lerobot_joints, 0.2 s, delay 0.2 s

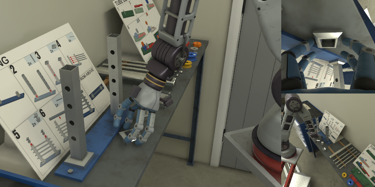R joints 52 27 143 105 27 108, 608 -250 27, 50 5 -86, -11 99 -1, 63, tips 18 -39 147, 18 39 147, -18 39 147, -18 -39 147. Torso joints 419. Base. Camera 819 445 539, -30 -83 -47, -94 34 0
{"j1.pos": 52.3, "j2.pos": 27.3, "j3.pos": 143.1, "j4.pos": 105.4, "j5.pos": 26.6, "j6.pos": 107.8, "grip.pos": 50, "thumb_x.pos": 18.1, "thumb_y.pos": -39.4, "thumb_z.pos": 147.0, "index_x.pos": 18.4, "index_y.pos": 39.4, "index_z.pos": 146.6, "middle_x.pos": -18.4, "middle_y.pos": 38.8, "middle_z.pos": 146.8, "ring_x.pos": -18.4, "ring_y.pos": -38.7, "ring_z.pos": 146.8, "t1.pos": 419.3, "forward.pos": 0.0, "left.pos": 0.0, "turn_left.pos": 0.0}

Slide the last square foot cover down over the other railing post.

{"j1.pos": 52.3, "j2.pos": 27.9, "j3.pos": 143.1, "j4.pos": 106.6, "j5.pos": 26.8, "j6.pos": 106.5, "grip.pos": 44, "thumb_x.pos": 18.1, "thumb_y.pos": -34.4, "thumb_z.pos": 147.0, "index_x.pos": 18.4, "index_y.pos": 34.3, "index_z.pos": 147.4, "middle_x.pos": -18.4, "middle_y.pos": 33.8, "middle_z.pos": 146.8, "ring_x.pos": -18.4, "ring_y.pos": -33.7, "ring_z.pos": 146.8, "t1.pos": 419.3, "forward.pos": 0.1, "left.pos": 0.1, "turn_left.pos": 0.0}
